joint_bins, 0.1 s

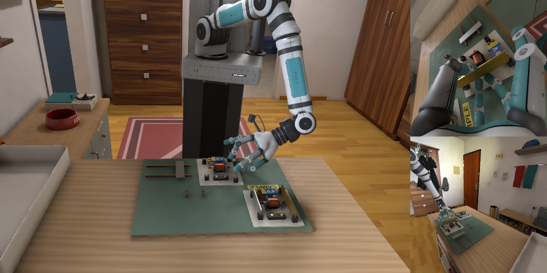R joints -42 58 94 -53 71 -23, 533 180 55, 24 -81 -54, -12 53 -84, 23, tips 0 -20 146, 89 -29 145, 11 16 146, -11 17 146, -97 -31 142. Torso joints 700. Base. Camera 1459 221 618, -88 -14 -46, -18 98 4

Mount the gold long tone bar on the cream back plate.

128 129 128 128 128 128 14 128 128 128 128 128 128 128 128 128 128 128 128 128 128 128 128 128 128 128
